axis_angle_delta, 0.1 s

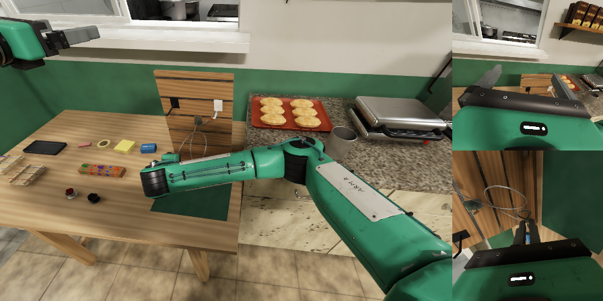R 607 146 157, 79 -10 -60, -61 1 -79, 8. L 583 297 592, 94 -33 -7, -33 -94 -3, 110. Camera 138 0 678, 72 -3 -69, -4 -100 0

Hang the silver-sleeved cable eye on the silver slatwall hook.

right position: 1.0 -0.6 1.3; rotation: -0.80 0.07 0.60 15.1; gripper: 0.0
left position: 0.0 0.0 0.0; rotation: 0.80 -0.59 0.10 0.1
